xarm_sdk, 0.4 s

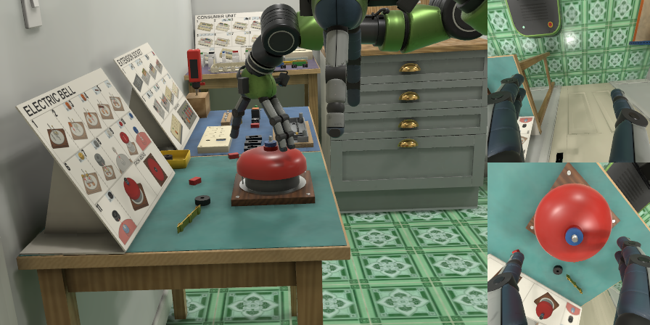R 522 -239 941, 0 0 -100, -72 70 0, 126, tips 0 -78 143, 12 78 145, -12 78 145. L 410 290 1115, 0 0 -100, 17 98 0, 126, tips 0 75 145, 12 -74 147, -12 -74 147. Base. Camera 479 930 1255, 6 -95 -30, -100 -5 -6
right.set_servo_cartesian([521.8, -239.0, 941.0, -180.0, 0.3, -134.1])
right.set_gripper_position(850)
right.move_thumb(0.0, -78.4, 143.3)
right.move_index(11.5, 78.2, 144.5)
right.move_middle(-11.5, 78.2, 144.5)
left.set_servo_cartesian([410.2, 289.6, 1114.7, 179.7, 0.1, 170.0])
left.set_gripper_position(850)
left.move_thumb(0.0, 75.2, 145.4)
left.move_index(11.5, -74.1, 146.5)
left.move_middle(-11.5, -74.1, 146.5)
base.move(0.0, 0.0, 0.0)

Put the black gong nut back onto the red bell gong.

right.set_servo_cartesian([613.6, -194.4, 931.0, -180.1, 0.0, -127.9])
right.set_gripper_position(675)
right.move_thumb(0.0, -57.0, 145.1)
right.move_index(11.5, 56.6, 146.5)
right.move_middle(-11.5, 56.6, 146.5)
left.set_servo_cartesian([411.3, 289.8, 1114.2, 179.7, 0.0, 170.0])
base.move(0.1, 0.0, 0.0)
